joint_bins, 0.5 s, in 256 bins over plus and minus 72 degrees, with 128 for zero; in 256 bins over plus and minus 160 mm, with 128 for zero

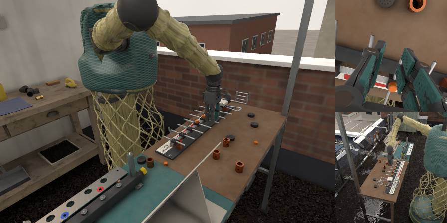R joints 109 35 48 119 -91 -55 89, 609 -115 122, 0 0 -100, -18 -98 0, 29. Torso joints 808. Base. Camera 888 -1019 616, -46 77 -44, 87 49 -5

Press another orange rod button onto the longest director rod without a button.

119 118 134 97 141 126 106 65 128 128 128 128
